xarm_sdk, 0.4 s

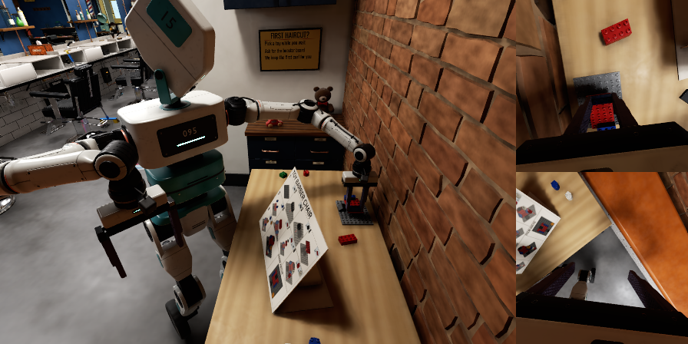R 420 -261 318, 0 0 -100, 0 -100 0, 128. L 454 540 55, 0 0 -100, -66 -76 1, 46. Base. Camera 944 -321 819, -68 50 -53, 62 79 -5
right.set_servo_cartesian([419.7, -260.7, 318.1, -179.9, 0.0, -0.1])
right.set_gripper_position(850)
left.set_servo_cartesian([454.0, 539.8, 55.4, 179.7, 0.0, -40.9])
left.set_gripper_position(308)
base.move(0.0, 0.0, 0.0)

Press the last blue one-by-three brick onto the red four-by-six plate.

right.set_servo_cartesian([420.0, -260.5, 318.1, -180.0, 0.0, -0.1])
left.set_servo_cartesian([453.1, 539.1, 51.3, 179.8, 0.0, -40.9])
left.set_gripper_position(241)
base.move(0.0, 0.1, 0.0)
